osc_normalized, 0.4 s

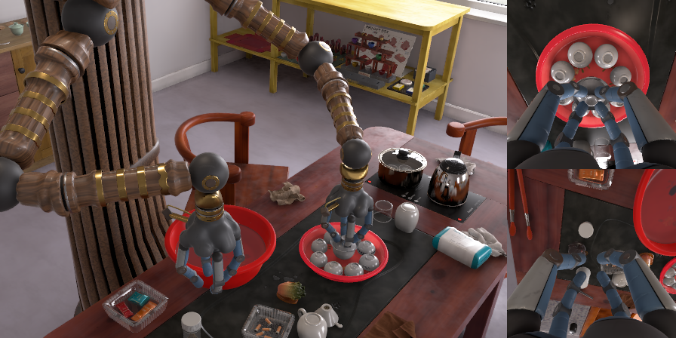R 489 -431 219, -1 0 -100, 74 68 0, 37, tips 0 -28 179, 28 0 179, 0 28 179, -28 0 179. L 683 32 71, 0 0 -100, -93 -38 0, 26, tips 0 22 178, 24 0 176, -1 -24 179, -23 0 176. Base. Camera 966 -1289 1108, -34 78 -52, 91 41 2

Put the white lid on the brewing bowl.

[0.000, 0.000, 0.000, 0.000, 0.000, 0.000, 0.63, 0.000, 0.000, 0.000, 0.000, 0.000, 0.000, 0.000, 0.000, 0.000, 0.000, 0.000, 0.000, -0.021, 0.050, 0.224, 0.000, 0.000, 0.000, 0.66, 0.000, 0.025, -0.002, 0.008, 0.000, 0.015, -0.001, -0.019, -0.001, -0.017, 0.000, 0.015, 0.000, 0.000, 0.000]
